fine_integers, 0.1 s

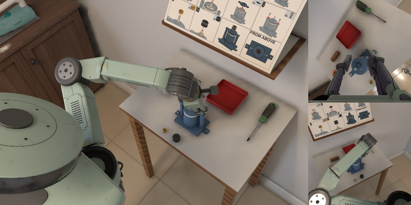R 667 -41 169, 46 -1 -89, -69 -64 -34, 44. Base. Camera 140 -396 1064, 38 45 -81, 66 -74 -10
66688,-4059,16938,-26100,12284,-6370,4424,0,0,0

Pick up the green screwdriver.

70794,-7676,15587,-27372,9966,-7075,4423,3,21,-1
